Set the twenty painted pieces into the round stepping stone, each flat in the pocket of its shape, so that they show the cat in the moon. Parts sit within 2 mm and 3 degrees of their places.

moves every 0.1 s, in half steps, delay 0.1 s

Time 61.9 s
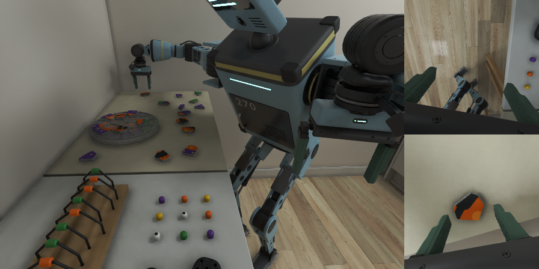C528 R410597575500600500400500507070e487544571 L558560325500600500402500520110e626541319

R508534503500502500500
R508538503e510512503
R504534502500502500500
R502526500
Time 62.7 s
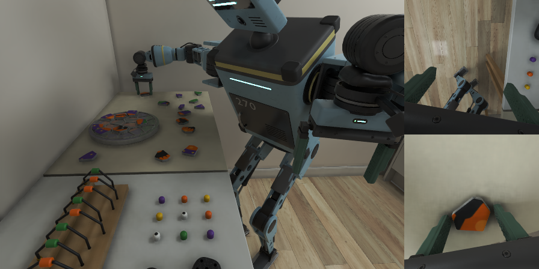C528 R411607576500600500400500508070e488546572 L558560325500600500402500520110e626541319

hold
hold
hold
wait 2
R500482500500500500490
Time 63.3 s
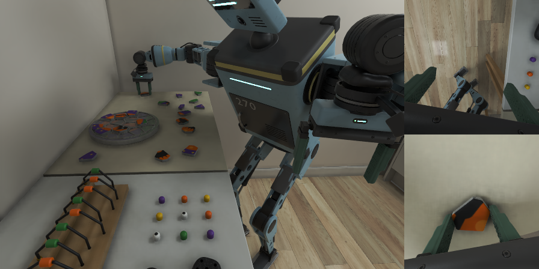C528 R411607576500600500400500508057e488546572 L558560325500600500402500520110e626541319

R500464496
R502452482500504500500
R503446460500508500500
R505454421500516500500e506498501
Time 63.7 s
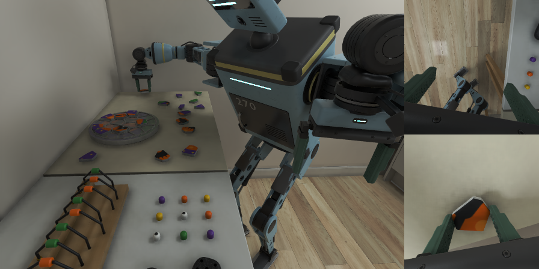C528 R412599573500600500401500510057e489544572 L558560325500600500402500520110e626541319

R509466387500522500500e500504500
R509480373500524500500e486502495
R509492371498524500500e477500492
R509500371498526498500e469500489
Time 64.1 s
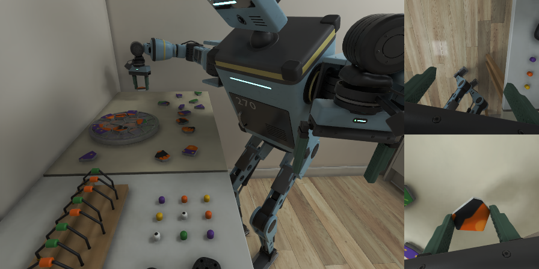C528 R414592549500600501404499526057e487544571 L558561325500600500402500520110e626541319

R509500371498526498500e458498483
R509500371500524500500e450498478
R509500371500524500500e439502471
R509500373500526500500
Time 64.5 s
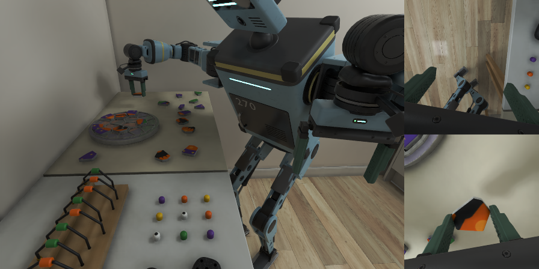C528 R416592520500600501410499544057e476544566 L558560325500600500402500520110e626541319

R509500373498526500500
R511502373498526500500
R509500373500526500500
R509504373500524500500
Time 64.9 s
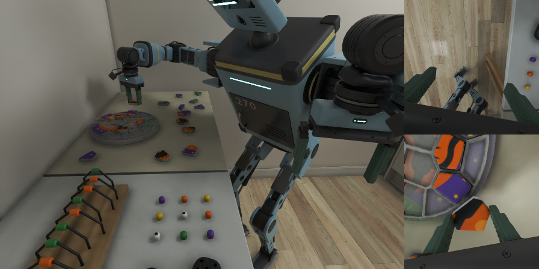C528 R419592492500600500421499561057e459543554 L558560325500600500402500520110e626541319

R510508375500524500500
R508514385498524500500
R508516399498520500500
R506514427498514500500
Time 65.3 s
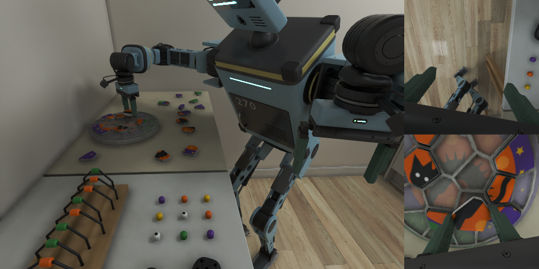C528 R422595466500600500433500574057e445545537 L558560325500600500402500520110e626540319

R502510458500510500500e479496466
R502506482
hold
hold
